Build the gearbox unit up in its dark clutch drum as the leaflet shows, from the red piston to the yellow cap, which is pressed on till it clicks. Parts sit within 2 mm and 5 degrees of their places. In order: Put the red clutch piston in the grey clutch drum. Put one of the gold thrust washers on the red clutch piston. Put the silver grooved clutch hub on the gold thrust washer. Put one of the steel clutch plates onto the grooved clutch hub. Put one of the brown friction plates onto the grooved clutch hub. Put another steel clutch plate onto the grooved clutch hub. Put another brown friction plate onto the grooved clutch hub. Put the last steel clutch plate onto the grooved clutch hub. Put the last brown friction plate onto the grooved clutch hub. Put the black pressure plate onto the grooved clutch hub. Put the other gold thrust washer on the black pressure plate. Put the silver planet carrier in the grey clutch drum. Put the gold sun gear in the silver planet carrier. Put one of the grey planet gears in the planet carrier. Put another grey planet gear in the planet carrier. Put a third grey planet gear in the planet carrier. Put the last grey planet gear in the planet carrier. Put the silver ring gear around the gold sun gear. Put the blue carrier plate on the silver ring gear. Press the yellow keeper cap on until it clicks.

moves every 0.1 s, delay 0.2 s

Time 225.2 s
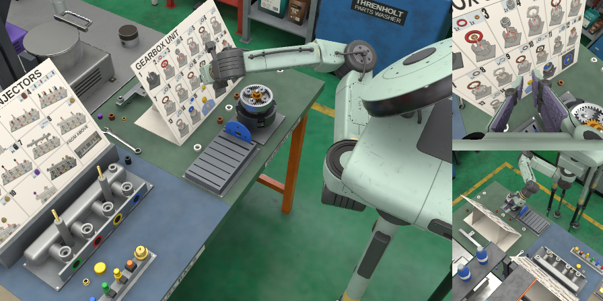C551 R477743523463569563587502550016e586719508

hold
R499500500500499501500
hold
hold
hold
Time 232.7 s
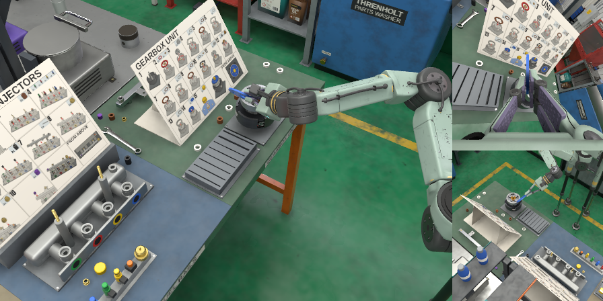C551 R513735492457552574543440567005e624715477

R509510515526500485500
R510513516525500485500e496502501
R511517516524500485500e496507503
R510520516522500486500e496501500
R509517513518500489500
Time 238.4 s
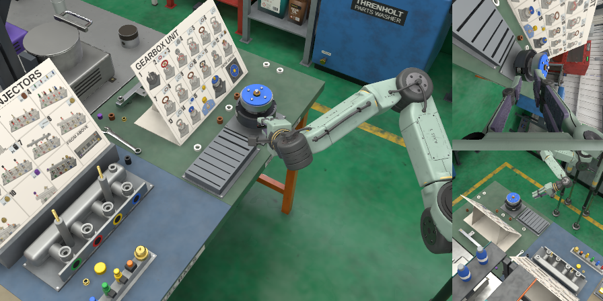C551 R522749475482556581499418557026e609713474

R475500451483523509500e454494473
R475501451483523509500e460494472
R475500450483523509500e463496472
R476500451483522508500e468500475
R475500451483523509500e470505476
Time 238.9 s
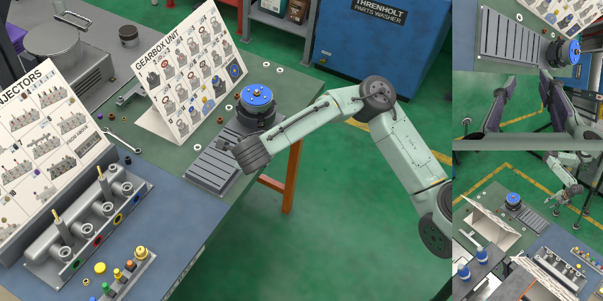C551 R507749445504581558543446572044e578708457

R474500450483523509500e472509477
R475500450483522509500e475511480
R475500451483523509500e478510481
R475500453483522509500e481509483
R477501457485520508500e486509487
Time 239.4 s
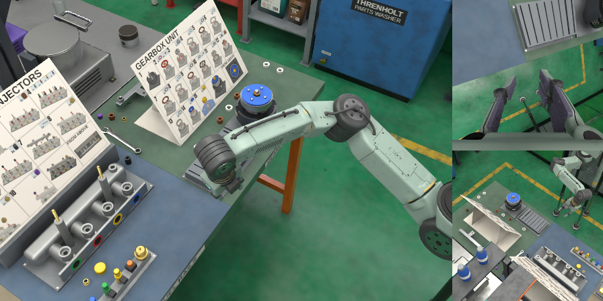C551 R493749418509596526579478557044e562712444

R480500463487517507500e490507490
R486500474491512505500
R492500486495507504500
R496500494497503502500
R499500498499501501500
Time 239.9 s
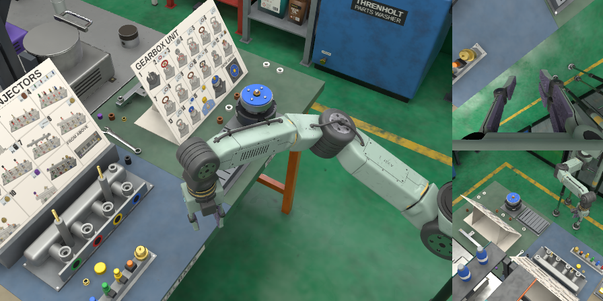C551 R483749399502600502594497533044e557715438

hold
R500500501
hold
hold
hold
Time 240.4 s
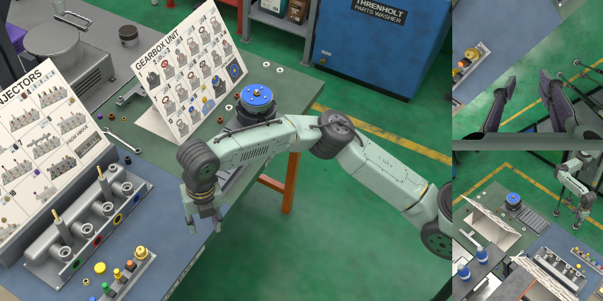C551 R482749397500600500595500530044e557715439

R499501501
hold
hold
hold
B503502500
B509507500
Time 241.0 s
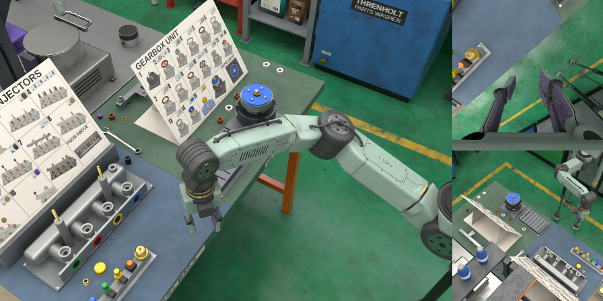C551 R481749398500600500595500530044e557715439

B517514500
B525521500
B533527500
R499501500 B538532500
B543535501
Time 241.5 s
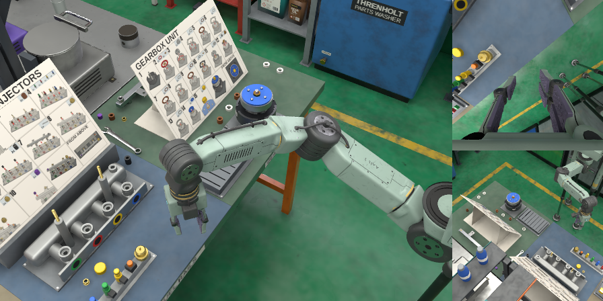C551 R470749396500600500595500530044e548715438

B545537501
B547539500
B547539500
B544536500
B540533500
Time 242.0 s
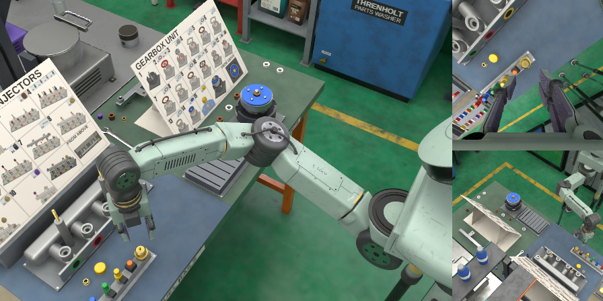C551 R435749390500600500595500530044e511715432

B533528500
B527523500
B520517500
B512510500
hold
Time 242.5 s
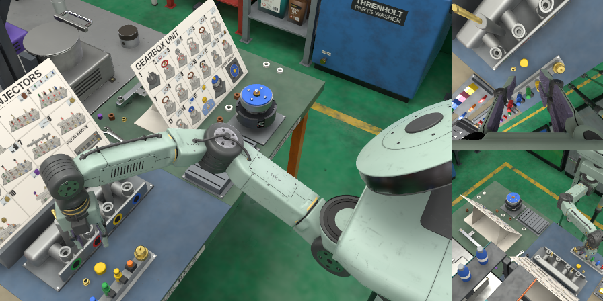C551 R414749387500600500595500530044e491715429

hold
hold
hold
hold
hold
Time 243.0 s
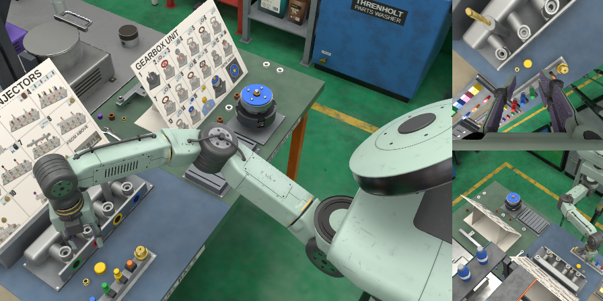C551 R412749387500600500595500530044e488715428

R500504501
R500511501
R500521501
R500527501
R500523500
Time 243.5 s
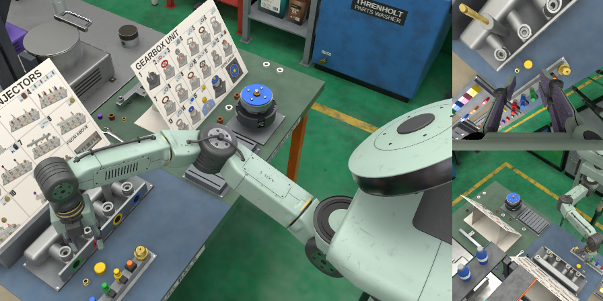C551 R412754387500600500595500530044e487718430

R500516500e502505505
R500507500
hold
hold
hold
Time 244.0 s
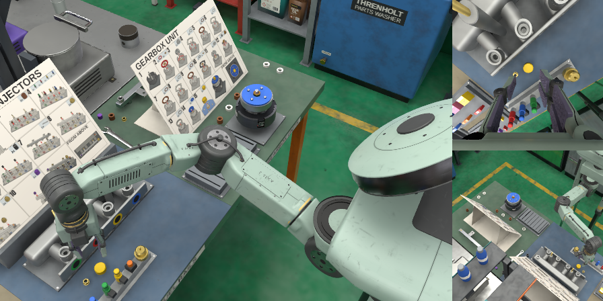C551 R412761387500600500595500530044e488721432

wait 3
R501500499
hold
R501500500
hold
hold
R500506500
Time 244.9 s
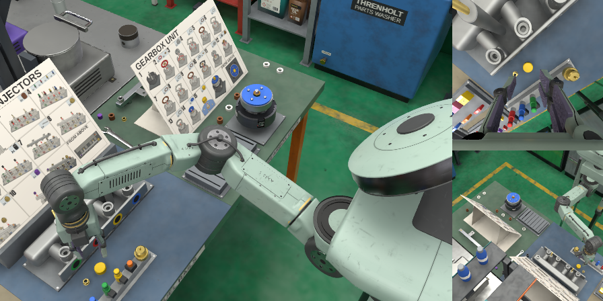C551 R412761387500600500595500530044e488721432

R500514500
R500525501500501500500
R500533501
R501535500e501516508
R501532500e502513507
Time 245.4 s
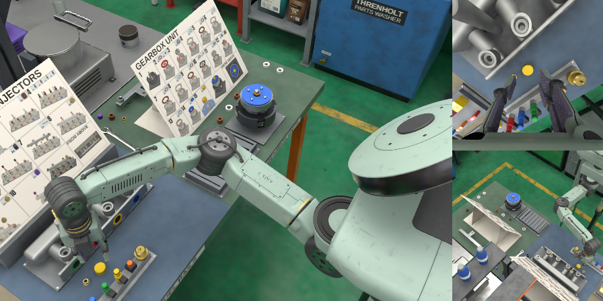C551 R412771387500600500596500529044e487727434

R500523500e502510505
R500516500
R500511500
R500508500
R500504500
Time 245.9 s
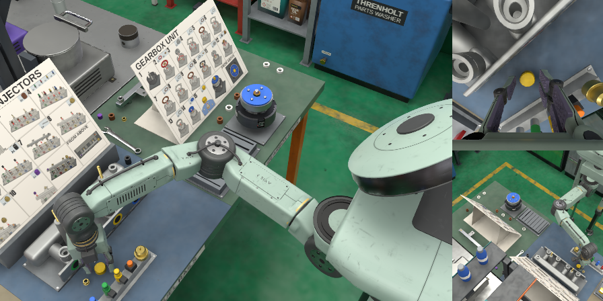C551 R413783387500600500596500530044e488732436

hold
R500500500
R500500500499500500460
R500500500500500500460
R500500500500500500460
R500500500500500500464
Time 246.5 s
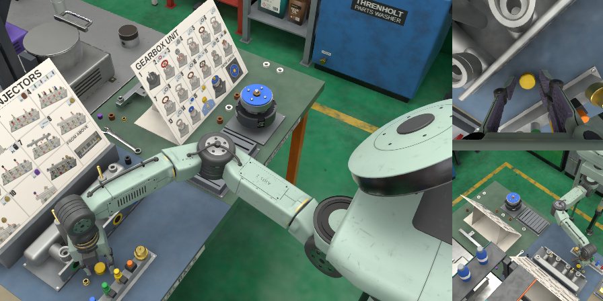C551 R413784387500600500596500530042e488733437

hold
R500500500
hold
hold
hold
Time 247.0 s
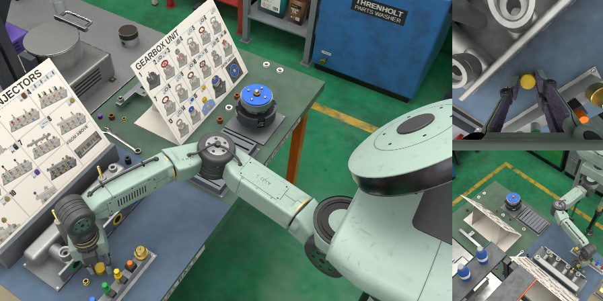C551 R413784387500600500596500529028e488733437

hold
R500493500
R500484500
R500469500e501484496
R500456500e502475493
R500446501
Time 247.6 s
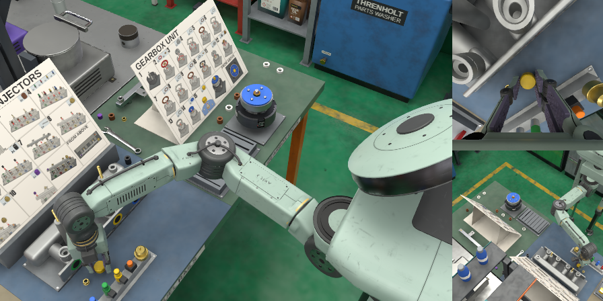C551 R412781387500600500596500529028e488732436

R502445503
R509456510500501500500
R517470520500503500500e517483513
R526483534500505500500e527489527
R534492544500506499500e535496536
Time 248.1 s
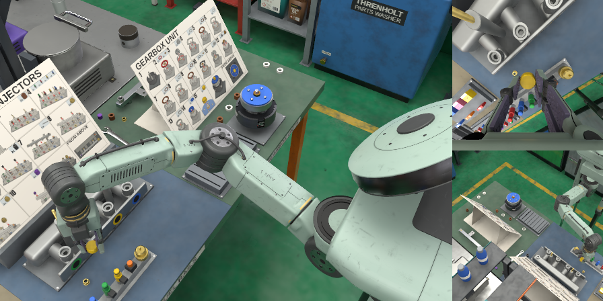C551 R415754390499600500596501528028e492717436

R538496550500507499500e541499539
R539496550500507499500e542501536
R539497549500506499500e544502533
R540497551500507499500e546502529
R539496550500507499500e546503525
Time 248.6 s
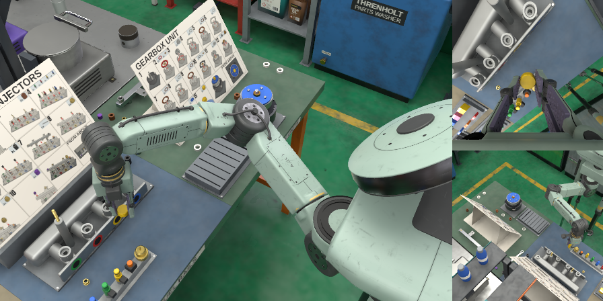C551 R435749415499600500599501517028e515716455

R539496550500507499500e546503521
R539497550500507499500e551493515
R539497550500507499500e551490510
R540496550500506499500e548497509
R539496549500506499500e543503507
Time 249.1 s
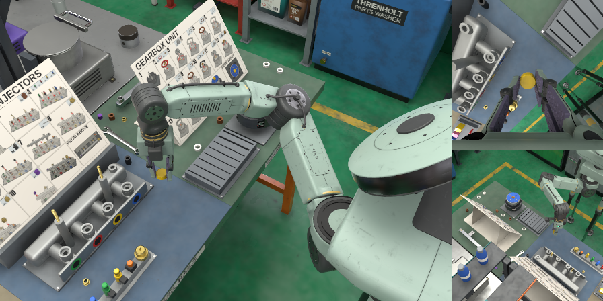C551 R457747442499600500600501504028e543715465

R539497550500507499500e541505505
R539496550500507499500e543493498
R538496549501507500500e540489495
R538496549501507500500e534497496
R539496550500507500500e529504498
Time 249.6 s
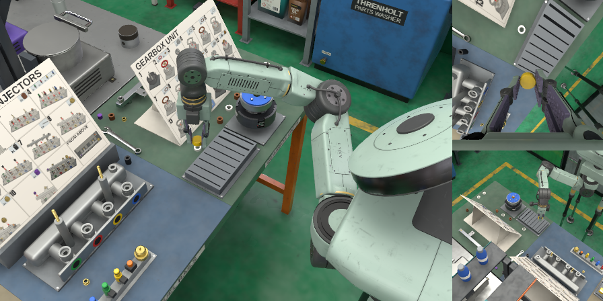C551 R479745469500600499600500491028e566714466

R539496550500507499500e523504498
R539496550501507499500e521502497
R539496549501506500500e517501497
R539496549501506500500e514501497
R537497547501507499500e508500498
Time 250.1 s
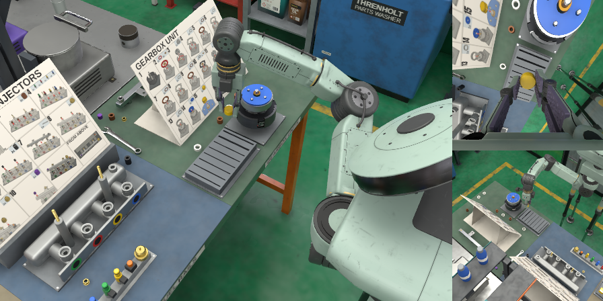C551 R501743496500600499598500478028e579716464

R532500541501506499500e505501499
R525504532501504500500e504503500
R514509520501503500500e503505501
R505512509e503505501
R500509502
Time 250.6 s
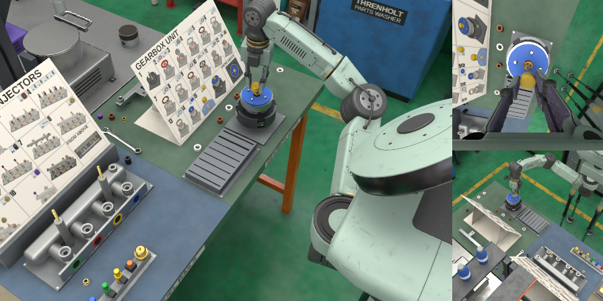C551 R518743517499600499595500468028e583717464

hold
hold
hold
hold
hold
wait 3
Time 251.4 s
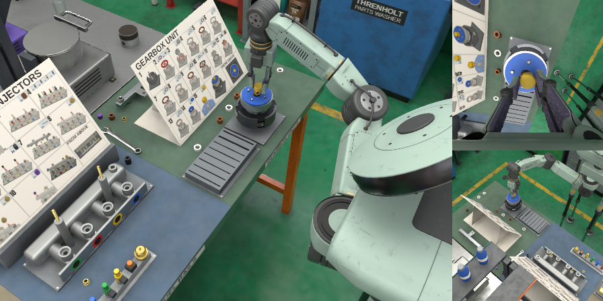C551 R519746518500600500595500468028e583718464

R499500500
R498501501
R497503501
R497504501
R498505500
R500505500
R501505500
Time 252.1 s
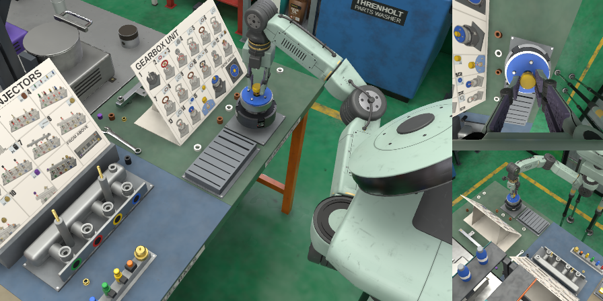C551 R518747519500600500595500468028e582719464

R500505500e501497499
R500505500e501493498
R500505500e502494498
R500505500500500500500e502497499
R500507500
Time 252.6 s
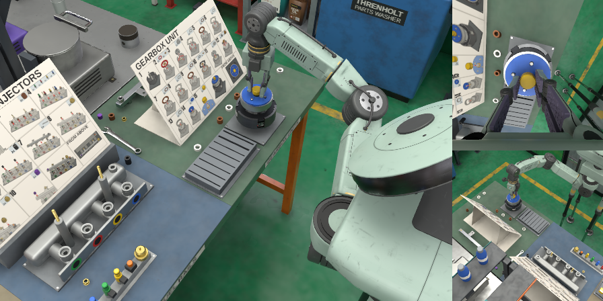C551 R518750519500600500595500468028e583718464

hold
R500507500
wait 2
R500504500
R500502500
R500499500
R500497500
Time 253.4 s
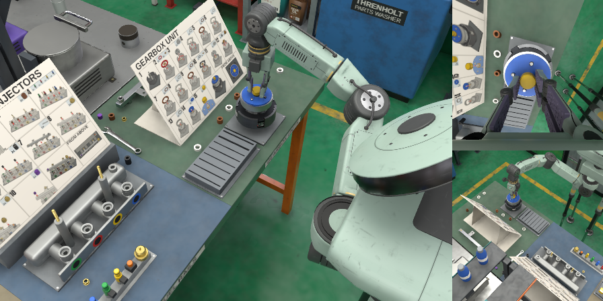C551 R518750519500600500595500468028e584717464

hold
hold
hold
R500500500
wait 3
R500500500500500500514
hold
hold
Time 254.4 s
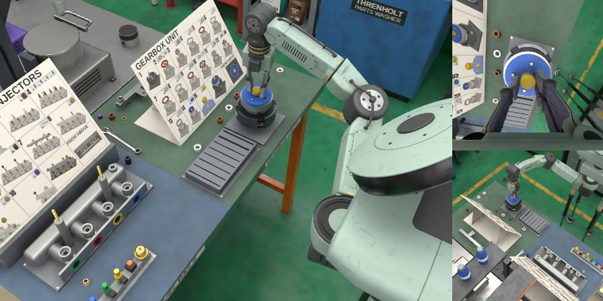C551 R518750519500600500595500468028e584717464

hold
hold
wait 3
R500493500
R501486500
R503477498
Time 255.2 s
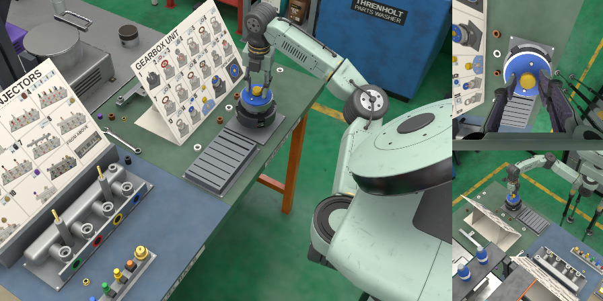C551 R518750519500600500595500468042e583717464

R507472496500500500538
R516473490e509485491
R525478485
R529484482
R527489483
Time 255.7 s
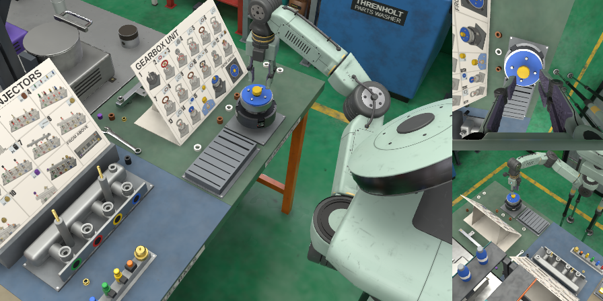C551 R523737516500600500595500468049e587711460

R521493487
R513495492
R506498496
hold
hold
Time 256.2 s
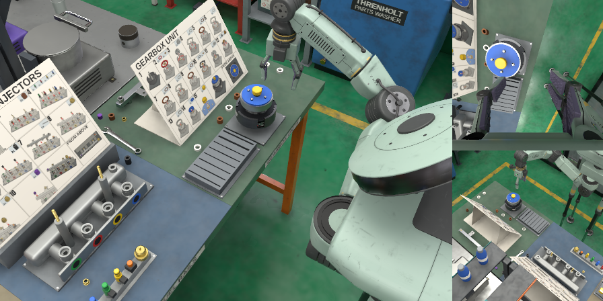C551 R534732508500600500595500468080e596711456

hold
hold
hold
hold
hold
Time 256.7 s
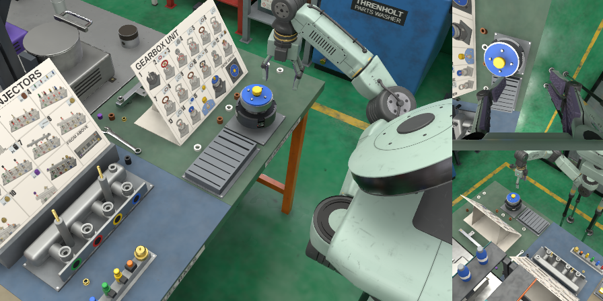C551 R534732508500600500595500468080e596711456

hold
hold
hold
hold
hold
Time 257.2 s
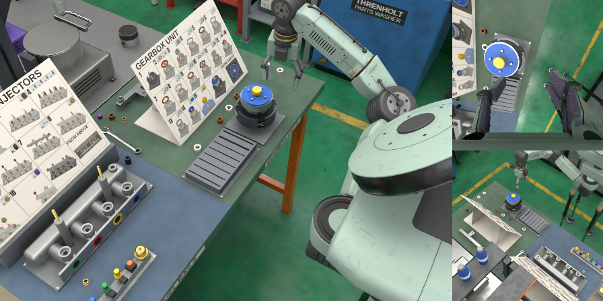C551 R534732508500600500595500468080e596711456

done
